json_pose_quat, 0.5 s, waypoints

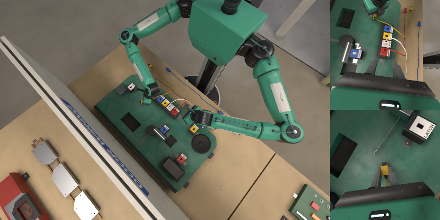R 588 -135 75, 28 -28 -92, -74 -68 -1, 21. L 487 153 211, 0 -58 -81, -100 -2 2, 42. Base. Camera 788 293 1145, -23 -24 -94, -71 71 0
{"right": {"position": [0.588, -0.135, 0.075], "rotation": [0.074, 0.896, -0.396, 0.187], "gripper": 0.021}, "left": {"position": [0.487, 0.153, 0.211], "rotation": [0.220, 0.680, -0.666, 0.214], "gripper": 0.042}, "base": [0.000, 0.000, 0.000]}

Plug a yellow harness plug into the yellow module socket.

{"right": {"position": [0.554, -0.096, 0.180], "rotation": [-0.056, 0.858, -0.511, 0.019], "gripper": 0.000}, "left": {"rotation": [0.220, 0.680, -0.666, 0.213]}}
